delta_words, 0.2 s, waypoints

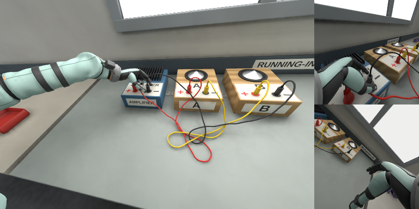R 426 99 38, 0 100 0, 32 0 95, 81, tips 13 -10 103, 18 89 104, 3 90 105. L -71 266 390, 63 71 -32, -46 0 -89, 20, tips 13 -17 105, 13 -62 105, 6 -37 62. Base. Head 20 25. Camera 359, -8 69 72, 99 11 0

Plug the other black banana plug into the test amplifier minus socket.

R right 0 L down 1 close 1t500500500i500501500m500500500 B500500500
